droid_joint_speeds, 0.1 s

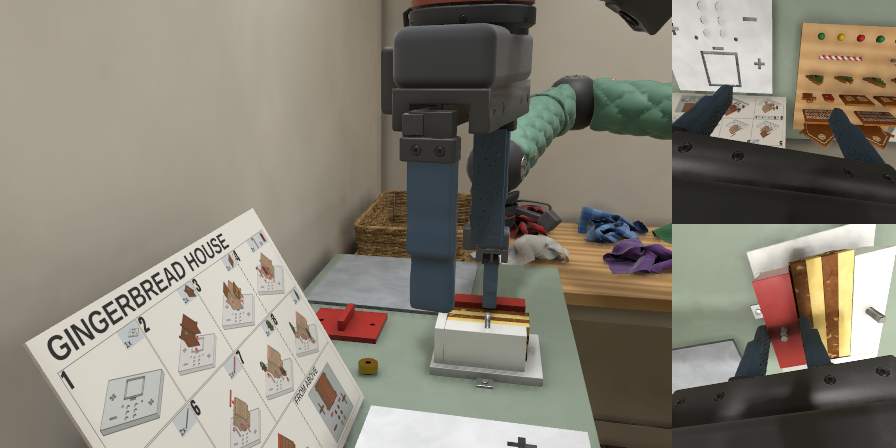R joints 94 30 -98 117 -91 83 -104, 626 22 86, 0 0 -100, -20 98 0, 34. L joints 29 105 -12 114 109 -100 21, 519 631 347, 0 0 -100, 0 100 0, 110. Torso joints 623. Base. Camera 436 968 453, 42 -87 -25, -90 -43 -2

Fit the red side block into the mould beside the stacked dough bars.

[0.02, -0.04, -0.03, 0.01, -0.05, 0.04, 0.06, 0.55, 0.00, 0.00, 0.00, 0.00, 0.00, 0.00, 0.00, 0.00, 0.000, 0.000, 0.000, 0.00]
